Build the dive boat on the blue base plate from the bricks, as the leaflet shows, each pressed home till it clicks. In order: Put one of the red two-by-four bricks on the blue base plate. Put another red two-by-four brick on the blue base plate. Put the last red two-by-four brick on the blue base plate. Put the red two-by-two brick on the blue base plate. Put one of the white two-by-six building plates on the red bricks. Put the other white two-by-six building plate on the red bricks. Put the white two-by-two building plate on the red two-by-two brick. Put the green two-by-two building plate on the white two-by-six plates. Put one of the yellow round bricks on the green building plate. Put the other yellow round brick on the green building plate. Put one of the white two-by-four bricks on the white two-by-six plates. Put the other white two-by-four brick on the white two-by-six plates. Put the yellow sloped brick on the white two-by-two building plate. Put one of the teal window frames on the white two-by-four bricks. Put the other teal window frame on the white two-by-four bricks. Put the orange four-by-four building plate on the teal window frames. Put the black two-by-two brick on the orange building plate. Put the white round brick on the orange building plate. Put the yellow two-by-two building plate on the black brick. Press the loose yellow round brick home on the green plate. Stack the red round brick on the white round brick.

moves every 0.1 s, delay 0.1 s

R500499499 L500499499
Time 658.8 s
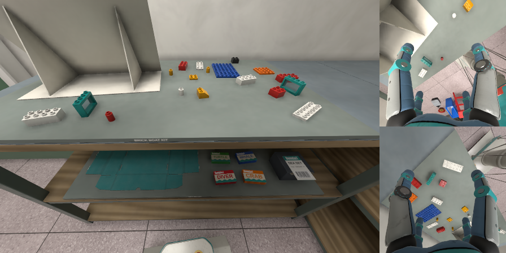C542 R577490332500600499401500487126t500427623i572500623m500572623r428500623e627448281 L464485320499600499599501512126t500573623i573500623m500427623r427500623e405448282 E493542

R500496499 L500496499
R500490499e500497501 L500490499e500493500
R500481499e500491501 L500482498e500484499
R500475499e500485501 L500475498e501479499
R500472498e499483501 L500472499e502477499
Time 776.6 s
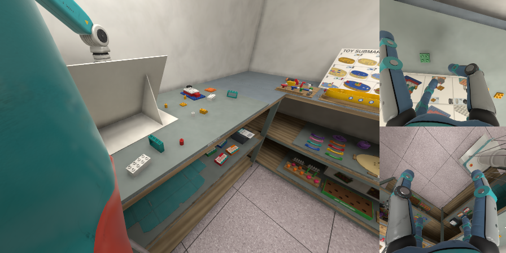C535 R631494216499600499438500578126t500427623i572500623m500572623r428500623e615458149 L413551392500600500485500599032t500523623i596500608m500477623r404500608e406452337 E552534

B443500508
B450501508
B459501506
B471501506
B485501505
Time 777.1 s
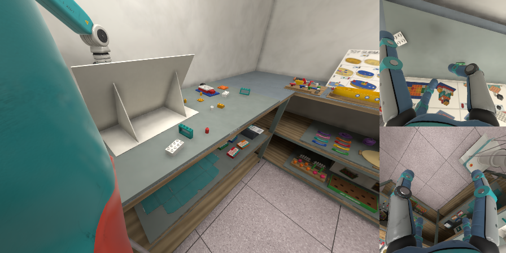C534 R631493216500600500438500579126t500427623i572500623m500572623r428500623e615458149 L413551392501600501485499599032t500523623i596500608m500477623r404500608e406452337 E552534

hold
hold
hold
hold
hold
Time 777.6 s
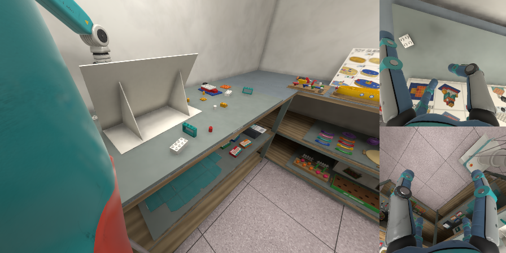C534 R631494216499600500438500579126t500427623i572500623m500572623r428500623e613458147 L413551392500600500485500599032t500523623i596500608m500477623r404500608e404452335 E552534

hold
hold
hold
hold
L494502497500495500500 B500500500
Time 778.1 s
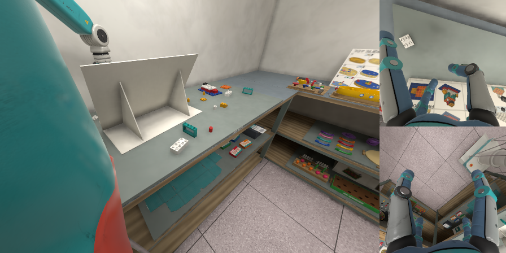C534 R631494216499600500438500579126t500427623i572500623m500572623r428500623e613458148 L413551392500600500485500599032t500523623i596500608m500477623r404500608e404452336 E552534

L489505494500490500500
L482509490500480500500
L477513487500472500500
L476514487500468499500
L477513487500467499500
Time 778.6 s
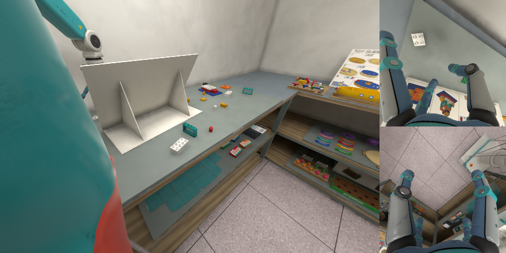C534 R631494216499600500438500579126t500427623i572500623m500572623r428500623e613458148 L405556387500600500454500589032t500523623i596500608m500477623r404500608e403452335 E552534

L477512488500466500500
L477512487500466500500
L476513487500467500500
L476514487500470500500
L480511489500477500500
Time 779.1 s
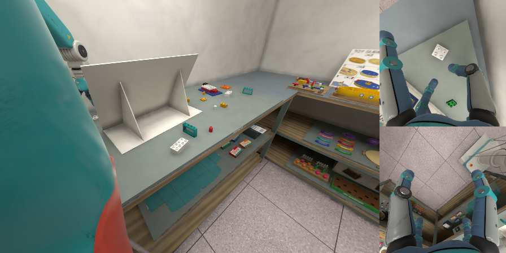C534 R631494216499600500438500579126t500427623i572500623m500572623r428500623e613458148 L391565380500600500408500540032t500523623i596500608m500477623r404500608e402455335 E552534

L486507492500485500500
L492503496500493500500
hold
hold
hold
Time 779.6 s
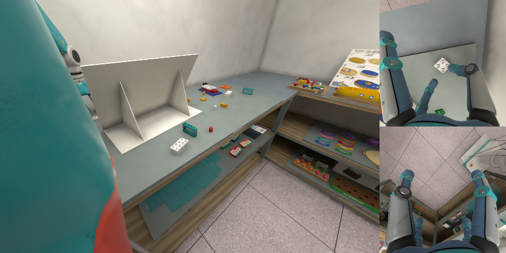C534 R631494216499600500438500579126t500427623i572500623m500572623r428500623e613458148 L387567378500600500404500527032t500523623i596500608m500477623r404500608e402456335 E552534

L501502499
L501507499
L500514499500499499500
L500518499
L500516500
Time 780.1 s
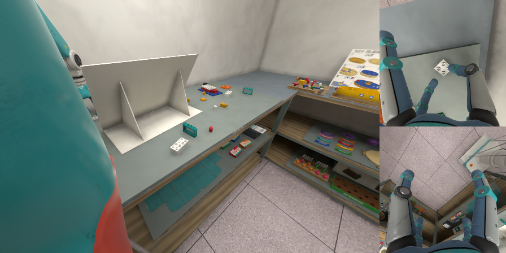C534 R631494216499600500438500579126t500427623i572500623m500572623r428500623e613458148 L388572378500600500403500526032t500523623i596500608m500477623r404500608e402461336 E552534

L500510500
L500504500
hold
hold
hold
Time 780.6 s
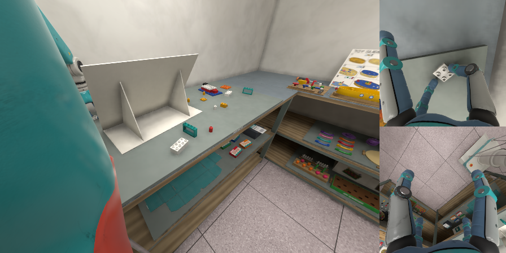C534 R631494216499600500438500579126t500427623i572500623m500572623r428500623e613458148 L388576378500600500403500526032t500523623i596500608m500477623r404500608e402463337 E552534

Lt500493500m500508500
Lt500499500m500503499
Lt500495498i497500503m500508497r503500503
Lt500496500i500500501m500505500r499500500
Lt500497501m500503501
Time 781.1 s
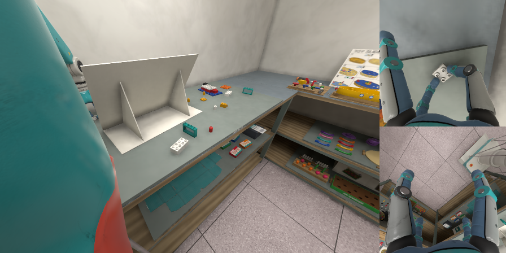C534 R631494216499600500438500579126t500427623i572500623m500572623r428500623e613458148 L388575378500600500403500526022t500519622i596500609m500483622r405500609e402463337 E552534

Lt500498501i501500499r499500499
Lt500496500m500498500
Lt500498499i501500499m500504498
Lt500495497i498500502m500510495r502500502
Lt500495497i495500504r505500504
Li493500505r507500506
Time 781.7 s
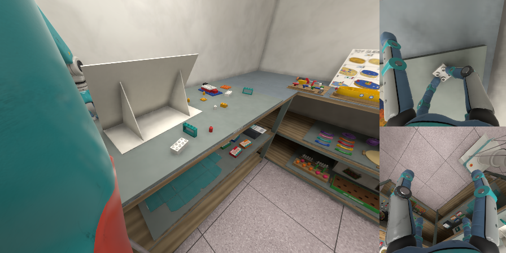C534 R631494216499600500438500579126t500427623i572500623m500572623r428500623e613458148 L388575378500600500403500526018t500516623i593500611m500484623r407500611e402463337 E552534

Li494500505r506500505
Li494500504r505500504
Li494500504r504500503
L499496499
L499491499i495500503
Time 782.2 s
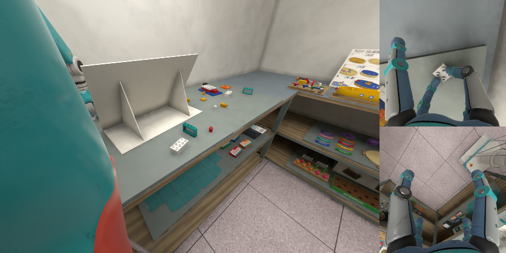C534 R631494216499600500438500579126t500427623i572500623m500572623r428500623e613458148 L388575378500600500403500526018t500516623i584500618m500484623r414500617e402463337 E552534

L499482500
L500472500
L500470500
L500476500i498500501r501500500
L500486500
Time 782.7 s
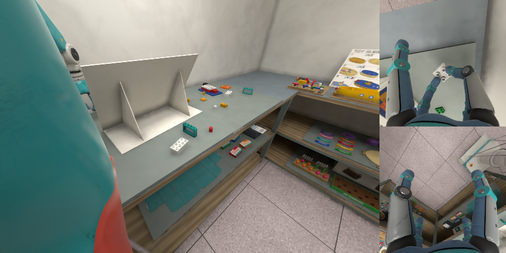C534 R631494216499600500438500579126t500427623i572500623m500572623r428500623e613458148 L388563378500600500403500526018t500516623i580500620m500484623r415500618e401453334 E552534

hold
Li498500501r504500502
Lr506500503
hold
Lr505500502 B503500499
B513500498
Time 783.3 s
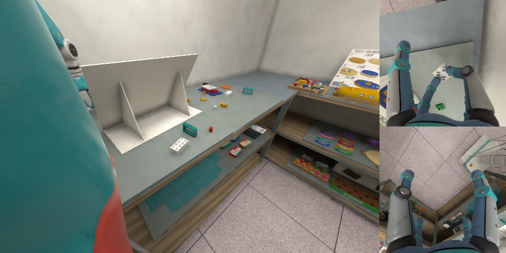C534 R631494216499600500438500579126t500427623i572500623m500572623r428500623e613458148 L388562378500600500403500526018t500516623i578500621m500484623r421500620e402452334 E552534

B527500496
B539500493
B549499489
B557499487
B561499489
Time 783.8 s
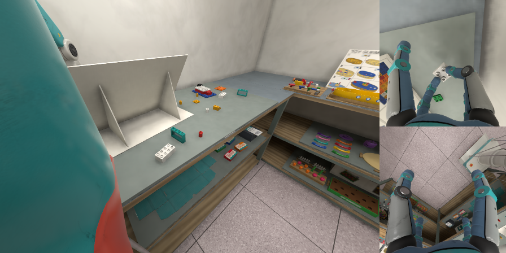C534 R631494216499600500438500578126t500427623i572500623m500572623r428500623e613458148 L388562378501600500403501526018t500516623i578500621m500484623r424500621e401452334 E552534

B561498490
B557498491
B549498496
B539498501
B526498502
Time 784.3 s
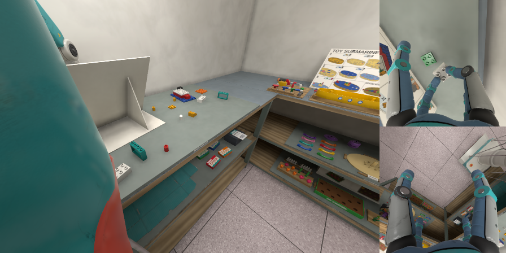C535 R631494216499600499438500578126t500427623i572500623m500572623r428500623e612458147 L388562378500600500403500526018t500516623i578500621m500484623r424500621e400452333 E552534

B512497504
B510497506
B520498506
B533498509
B544499516
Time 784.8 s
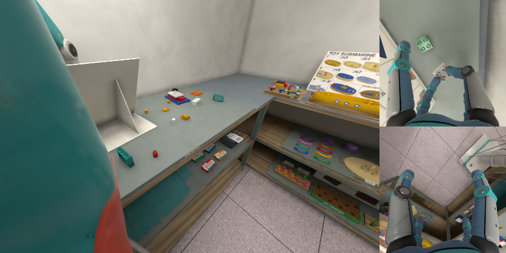C534 R631493215500600500438500579126t500427623i572500623m500572623r428500623e616458150 L388562378501600500403501526018t500516623i578500621m500484623r424500621e404452336 E552534

B553500520
L498499499 B558501525
R498498499 B560502525
L498499499 B559503523
L500499500 B553503519
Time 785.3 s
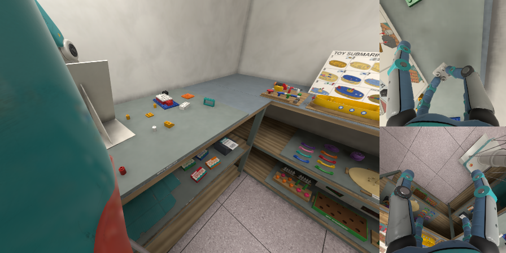C534 R631494216499600500438500579126t500427623i572500623m500572623r428500623e616458151 L388562378500600500403500526018t500516623i578500621m500484623r424500621e403452335 E552534

R499498499 L500499500 B544504515
B533504508
B519505500
hold
hold
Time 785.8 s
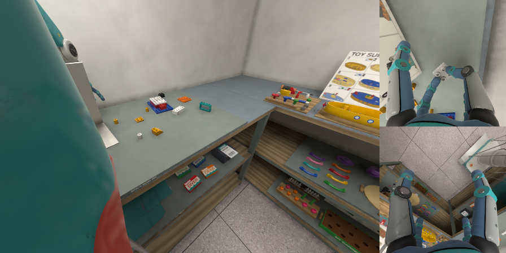C535 R631494216499600499438500578126t500427623i572500623m500572623r428500623e612458147 L388562378500600500403500526018t500516623i578500621m500484623r424500621e401452333 E552534

hold
hold
hold
hold
hold
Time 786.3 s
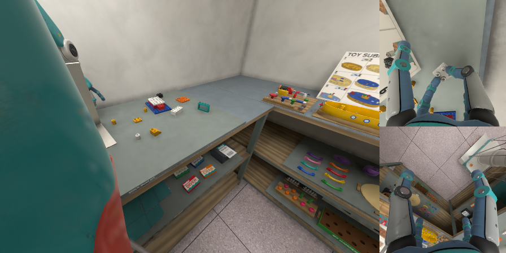C534 R631494216499600500438500579126t500427623i572500623m500572623r428500623e613458147 L388562378500600500403500526018t500516623i578500621m500484623r424500621e401452333 E552534

hold
hold
hold
L503496501500501500500 B500500500
L509493502500502500500
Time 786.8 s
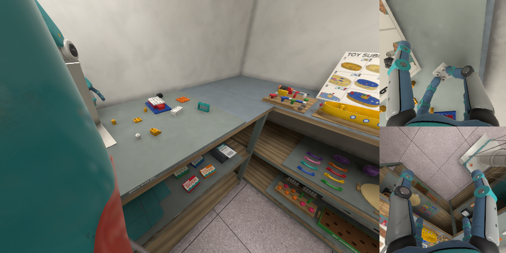C534 R631493216499600500438500579126t500427623i572500623m500572623r428500623e613458148 L388562378500600500403500526018t500516623i578500621m500484623r424500621e401452333 E552534

L521493506500504500500
L533496510500507500500
L545498514500510500500
L553499516500513500500
L556499517500515500500
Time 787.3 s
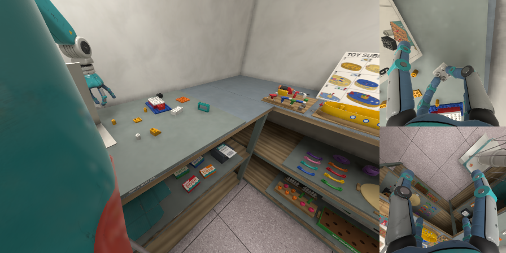C534 R631493216499600500438500579126t500427623i572500623m500572623r428500623e613458148 L405560383500600500408500538018t500516623i578500621m500484623r424500621e403453335 E552534

L556499517500516500500
L556499517500517500500
L556499517501517500500
L556499516501516500500
L556499516500515500500
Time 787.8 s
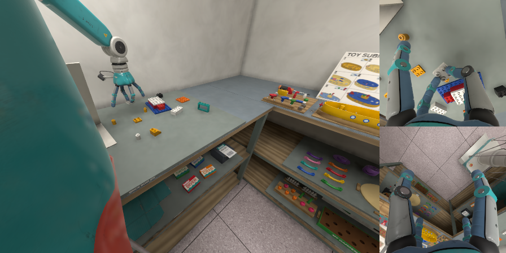C534 R631493216499600500438500579126t500427623i572500623m500572623r428500623e613458148 L435560392500600500424500565018t500516623i578500621m500484623r424500621e410462342 E552534

L554499516500514500500
Re500500500 L550500515500512500500e530519515
L540502512500509500500
L528504508500506500500
L514508503
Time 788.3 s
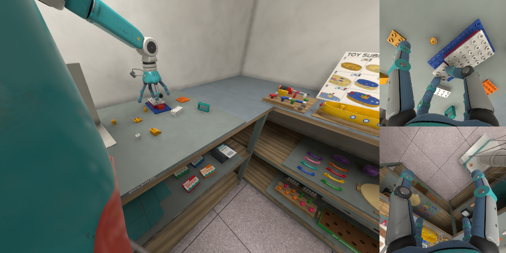C534 R631494216499600500438500579126t500427623i572500623m500572623r428500623e613458148 L459561400500600500439500579018t500516623i578500621m500484623r424500621e422471348 E552534

L504509501501501499500
L499506500
hold
L500499499500500500500
hold
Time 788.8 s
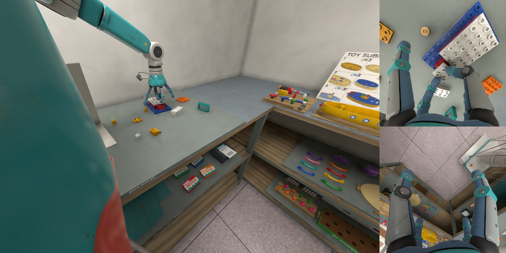C534 R631493216499600500438500579126t500427623i572500623m500572623r428500623e613458148 L463564401500600501441500581018t500516623i578500621m500484623r424500621e425475349 E552534

hold
L499501500500502500500
L499504500499503500500
L499506500499503500500
L499505499
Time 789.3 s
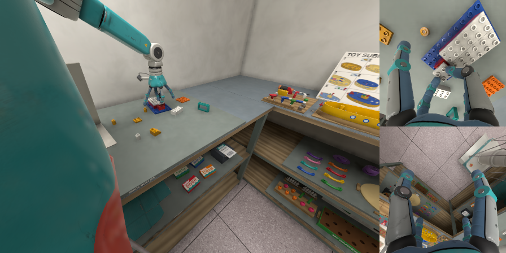C534 R631494216499600500438500579126t500427623i572500623m500572623r428500623e613458148 L463566401500600500444501583018t500516623i578500621m500484623r424500621e426476350 E552534

L499503499
hold
hold
hold
hold
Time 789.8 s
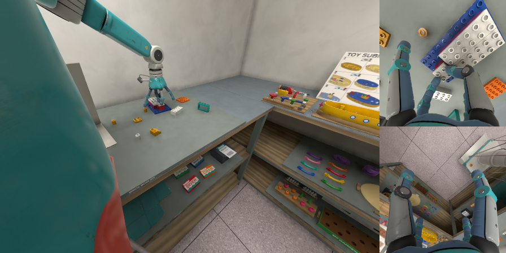C534 R631494216499600500438500579126t500427623i572500623m500572623r428500623e613458148 L463567401500600499444501583018t500516623i578500621m500484623r424500621e426477350 E552534

hold
L499498499
hold
L499498500
hold
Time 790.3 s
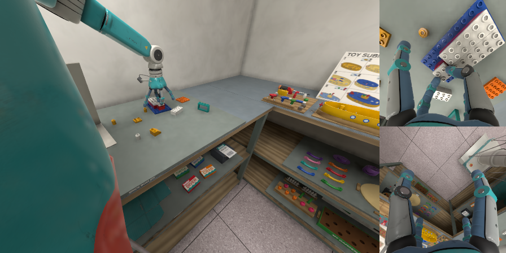C534 R631494216499600500438500579126t500427623i572500623m500572623r428500623e613458148 L463567401500600500444501583018t500516623i578500621m500484623r424500621e426476350 E552534

hold
L500500500
L500501501
L500501501
L500501500
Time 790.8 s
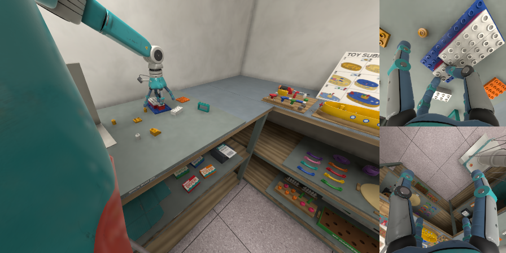C534 R631494216499600500438500579126t500427623i572500623m500572623r428500623e613458148 L463567401500600499444501583018t500516623i578500621m500484623r424500621e427477350 E552534

L499501499
L499501499
hold
hold
L499504499t500490495m500515493
L499506499t500488493m500518490
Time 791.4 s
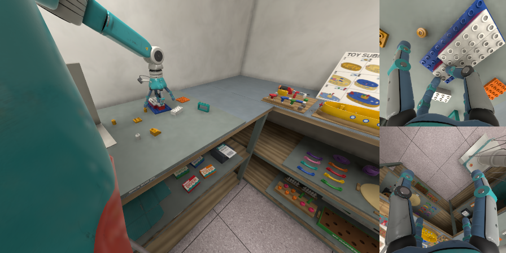C534 R631494216499600500438500579126t500427623i572500623m500572623r428500623e613458148 L463568401500600500444500583018t500516623i578500621m500484623r424500621e427477350 E552534

L499508499m500519490
L499511499t500487494
Lr501500501
hold
hold
Lt500486493m500523487
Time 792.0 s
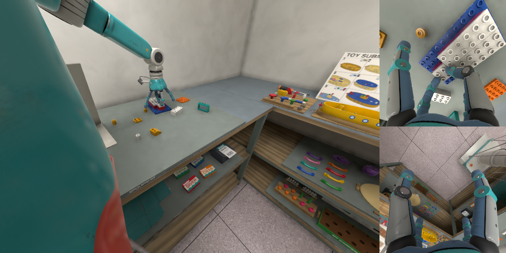C534 R631494216499600500438500579126t500427623i572500623m500572623r428500623e613458148 L463569402501600500444500583018t500516622i578500621m500484623r425500622e427478350 E552534

Lt500483490m500527483
L499509500495501498500t500482490m500528482
L499510500492501495500i499500500
L499510499494500496500
L500511498
L501511497502501502500i498500501m500530480
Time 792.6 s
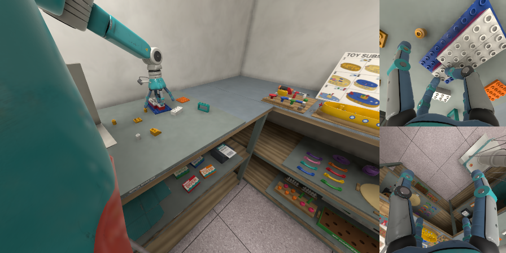C534 R631494216499600500438500579126t500427623i572500623m500572623r428500623e613458148 L462569402505600494444507583018t500514621i577500621m500483624r425500622e428480350 E552534

L502511496506501505500
L502511496508500507500
L501511497508500506500
L500512499506500504500
L499512500503500503500t500480488m500526483
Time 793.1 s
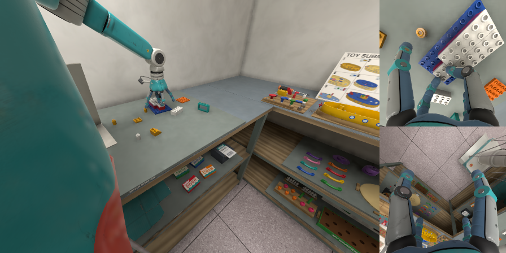C534 R631494216499600500438500579126t500427623i572500623m500572623r428500623e613458148 L463569401496600507444493583018t500517623i575500622m500485621r425500622e427477350 E552534

hold
L498511501500501501500
hold
hold
L498508501497500499500
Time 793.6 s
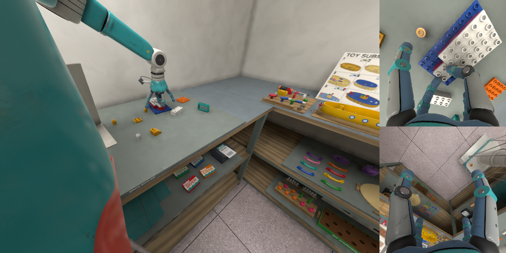C534 R631494216499600500438500579126t500427623i572500623m500572623r428500623e613458148 L463569401495599509444490583018t500518623i575500622m500486621r425500622e427476350 E552534

L499504501495500497500
L499501500494501497500
L500498499494501496500m500526484
Lt500486492i506500497m500519489r494500497
Lt500496498i514500492m500506497r486500492
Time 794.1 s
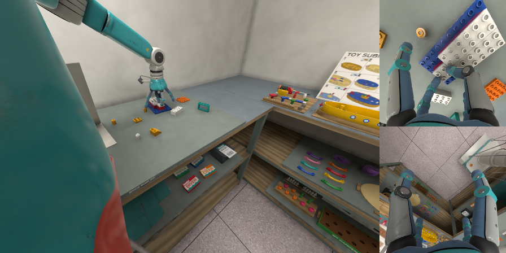C534 R631493216499600500438500579126t500427623i572500623m500572623r428500623e613458147 L463569401499600501444499583018t500516622i575500622m500485622r425500622e427477350 E552534

Lt500503501i514500491m500496500r485500491
Lt500505501i511500493m500495501r489500493
Lt500505501i510500492m500494501r490500492
Lt500505501m500496501r493500494
Lt500505501i505500496
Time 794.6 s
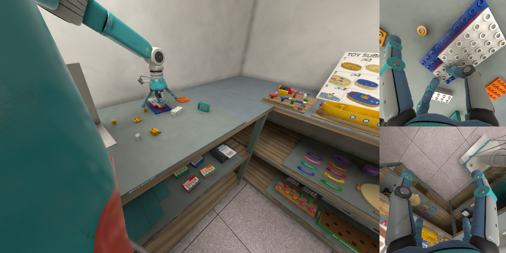C534 R631493216499600500438500579126t500427623i572500623m500572623r428500623e613458148 L463569400500600500445500583024t500518622i591500613m500481623r409500613e427477350 E552534

L499498500i503500498
L499493500t500505502
L498486500t500506502m500498500
L496480499t500502501
L490478497500499500500t500499499
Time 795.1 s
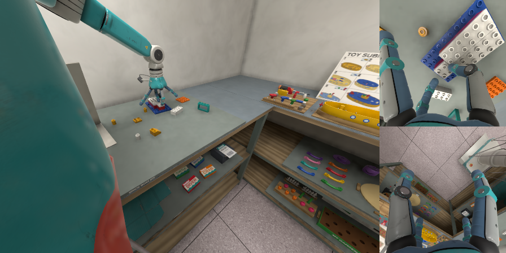C534 R631493216499600500438500579126t500427623i572500623m500572623r428500623e613458148 L463565400500600500445500583033t500525624i596500608m500478623r404500608e425474349 E552534

L475484493500498500500
L460493489500498500500
L448499487500498500500
L442501486500497500500
L441502485500496500500
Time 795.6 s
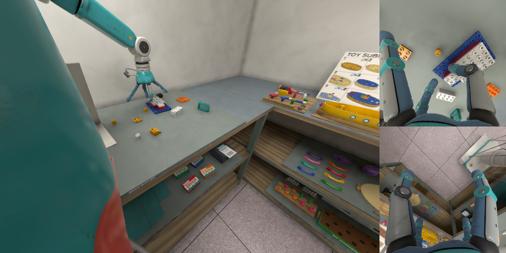C534 R631493216499600500438500579126t500427623i572500623m500572623r428500623e613458148 L447560397500600500442500581032t500523623i596500609m500477623r404500608e415467345 E552534

L441502484500496500500
L441502482500496500500
L441503480500496500500
L443503477500495500500
L445503473500495500500
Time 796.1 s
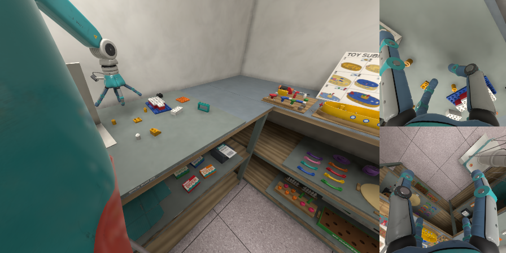C534 R631493216499600500438500579126t500427623i572500623m500572623r428500623e613458148 L413562386500600500435500576032t500523623i596500609m500477623r404500608e403455336 E552534

L447502470500496500500
L448502468499496500500
L450503465499495500500
L451503463500495500500
L453503460500496500500
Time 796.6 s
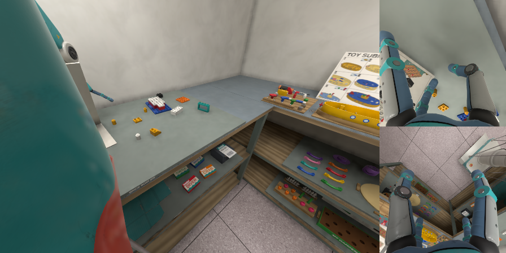C534 R631493216499600500438500579126t500427623i572500623m500572623r428500623e613458148 L385564369500600500428500570032t500523623i596500609m500477623r404500608e400450332 E552534

L455503459500496500500
L456503458500496500500
L457503458500497500500
L462502462500498500500
L468502469501498500500
